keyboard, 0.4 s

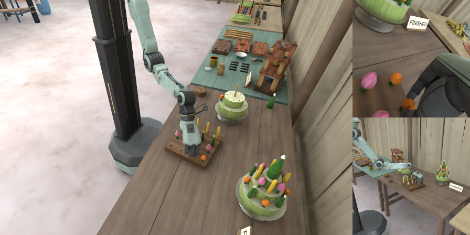R 99 777 635, 0 100 0, 16 0 -99, 8, tips 19 37 149, 21 77 150, 8 52 89, -14 49 79. Base. Camera 847, 2 66 75, 100 -2 0

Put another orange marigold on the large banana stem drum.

> d9 r66 w10 e1 x8 thumb 0 2 0 index 0 -2 0 middle 0 -1 -5 ring 0 0 -4
